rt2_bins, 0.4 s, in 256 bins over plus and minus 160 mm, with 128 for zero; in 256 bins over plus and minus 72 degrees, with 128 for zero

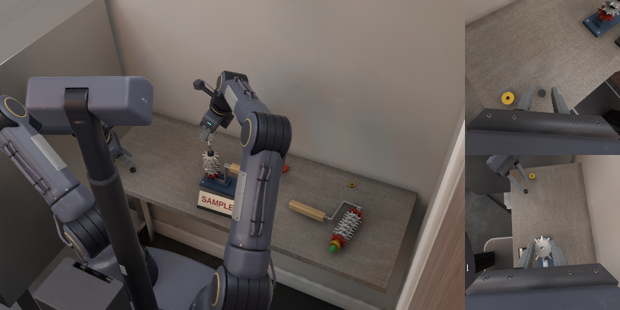R 510 136 214, 0 43 -90, 100 0 0, 33. L 440 408 55, 38 -33 -87, -65 -76 0, 36. Base. Camera -430 -478 1192, 63 36 -69, 46 -89 -4

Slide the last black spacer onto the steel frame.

0 128 128 127 128 128 128 254 129 128 124 128 128 128 172 128 128 128
